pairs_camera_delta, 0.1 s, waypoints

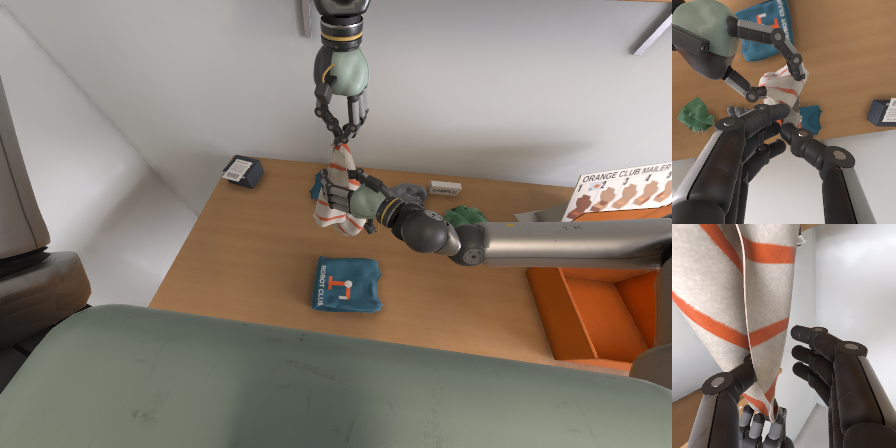R -6 -106 516, -70 -51 49, -71 59 -39, 16, tips 0 -17 145, 23 16 147, 0 16 147, -23 16 147. L 9 -187 454, 0 54 84, -92 -32 21, 0, tips 0 5 143, 23 -3 145, 0 -11 147, -23 -4 145. Base. Head 7 57. Camera 1565, 0 -54 -84

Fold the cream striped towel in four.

R: position x=+1 y=+12 z=+18 rotation rx=+0.1 ry=-0.1 rz=-0.2 grip=-1 thumb thumb_x=+0 thumb_y=+1 thumb_z=-1 index index_x=+0 index_y=+0 index_z=+0 middle middle_x=+0 middle_y=+0 middle_z=+0 ring ring_x=+0 ring_y=+0 ring_z=+0 | L: position x=+1 y=+0 z=+0 rotation rx=+0.0 ry=+0.2 rz=+0.1 grip=+1 thumb thumb_x=+0 thumb_y=-4 thumb_z=-2 index index_x=+0 index_y=+0 index_z=+0 middle middle_x=+0 middle_y=+8 middle_z=-3 ring ring_x=+0 ring_y=-1 ring_z=+0 | base forward=+0 left=-1 turn_left=+0.0 | head pan=+0.1 tilt=+0.0
